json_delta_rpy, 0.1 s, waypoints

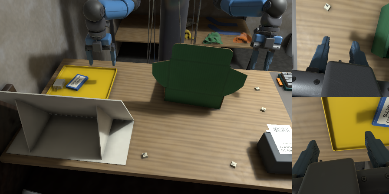R 430 -329 116, 1 1 -100, 0 -100 -1, 88. L 471 312 141, 42 -7 -90, -17 -99 0, 40. Base. Camera 1215 -101 683, -71 -4 -70, -5 100 0

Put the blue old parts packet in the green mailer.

{"right": {"position": {"x": 9.5, "y": -74.3, "z": -27.0}, "rotation": {"roll": -0.8, "pitch": 0.7, "yaw": -11.7}}, "left": {"position": {"x": 0.6, "y": -0.3, "z": -0.4}}}
